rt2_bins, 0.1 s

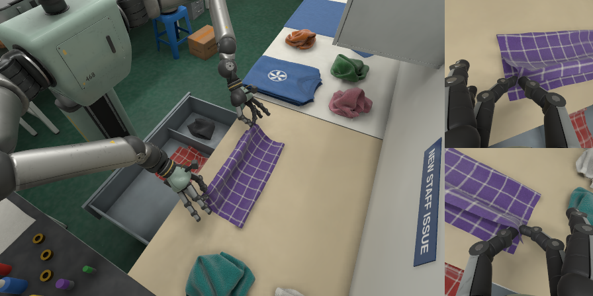R 586 -126 858, 70 15 -70, 44 -86 26, 0, tips 0 -9 144, 23 78 145, 0 7 145, -23 86 142. L 580 238 858, 64 -32 -70, -29 -94 16, 0, tips 0 8 146, 23 -81 144, 0 -7 148, -23 -78 145. Base. Camera 835 -377 1592, -32 49 -81, 86 50 -4

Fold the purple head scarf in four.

0 133 128 134 128 128 128 255 128 128 128 128 128 128 128 128 128 128 128 128 134 128 133 128 128 128 255 128 128 128 128 128 128 128 128 128 128 128 128 128 128 128
